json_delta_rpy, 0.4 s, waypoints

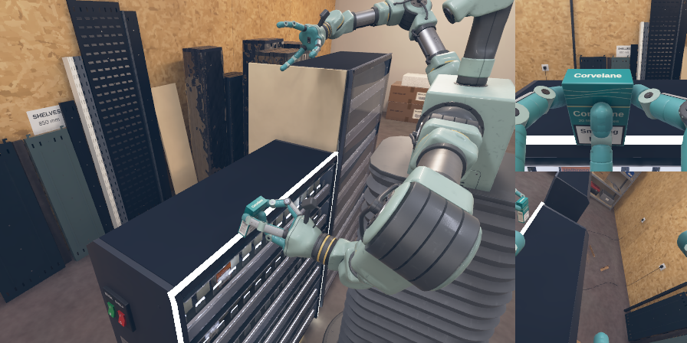R 525 -49 527, 23 93 -29, 97 -21 12, 142, tips 0 -82 147, 71 41 147, -71 41 147. L 363 415 213, 100 -3 9, -7 -87 49, 40, tips 0 35 146, 30 -23 149, 9 5 130. Camera 57 902 616, 48 -76 -45, -85 -53 0

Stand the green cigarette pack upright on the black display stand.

{"right": {"position": {"x": -0.1, "y": -0.2, "z": 0.0}, "rotation": {"roll": 0.1, "pitch": 0.0, "yaw": 0.0}}, "left": {"position": {"x": 72.4, "y": -4.3, "z": 0.0}, "rotation": {"roll": 1.1, "pitch": 13.6, "yaw": -0.3}, "grip": 0.17, "thumb": {"thumb_x": 0.0, "thumb_y": -8.2, "thumb_z": -2.0}, "index": {"index_x": -6.2, "index_y": 9.5, "index_z": -1.9}, "middle": {"middle_x": -0.1, "middle_y": -0.2, "middle_z": 0.1}}}
